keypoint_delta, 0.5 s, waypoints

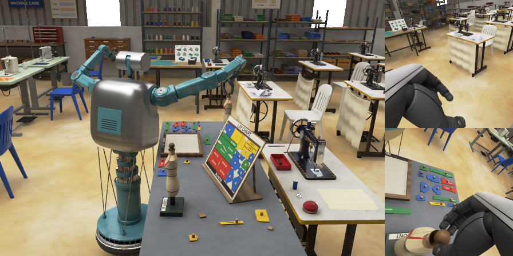R 251 538 2267, 15 98 -11, -76 19 62, 24, tips 15 24 124, 24 62 125, 6 63 125. L -504 444 2633, 55 82 -16, -27 0 -96, 19, tips 15 -23 124, 16 -71 125, 7 -43 74. Base. Camera 854, 0 33 94, 100 -1 0

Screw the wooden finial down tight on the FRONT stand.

R503500503477504502511497486t500506500i500498500m500498500 L500501500500500496502500504t500500500i500501500m500500499 B500500500
